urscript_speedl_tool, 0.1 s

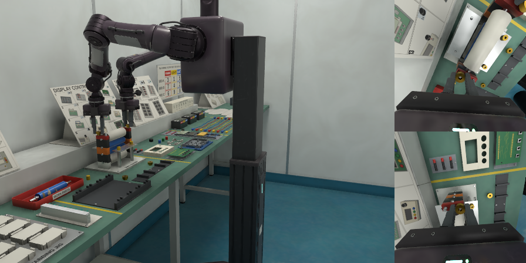R -338 344 1660, 0 100 0, 91 0 -42, 22. L -441 344 1509, 0 100 0, 100 0 0, 22. Base. Camera 525, 0 22 97, 100 1 0

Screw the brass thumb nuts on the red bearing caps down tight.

speedl(in_tool([0.000, 0.000, 0.000, 0.00, 0.00, 2.11]), a=5) # right
rq_move(227) # right
speedl(in_tool([0.000, 0.000, 0.000, 0.00, 0.00, 2.08]), a=5) # left
rq_move(227) # left
set_base([0.000, 0.000, 0.00])
